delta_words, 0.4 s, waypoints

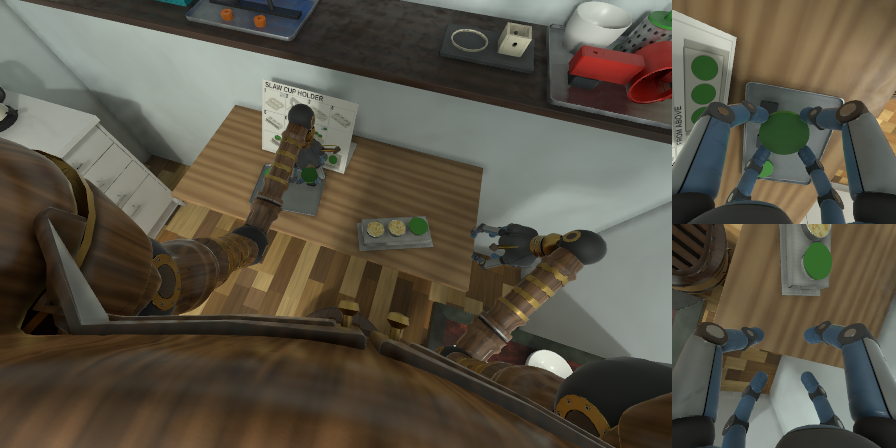R 506 819 306, -23 91 35, 68 -11 73, 84, tips 0 -52 179, 52 0 179, 0 52 178, -52 0 179. L -107 853 630, 0 100 0, 69 1 -73, 69, tips 0 44 178, 44 0 178, 0 -44 178, -45 0 178. Camera 1821, 0 90 43, 100 0 0

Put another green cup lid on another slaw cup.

R right 0 open 1t500500500i500500500m500499500r500499500 L right 119 near 77 ccw 2 close 15t500493498i491500497m500510497r509500497
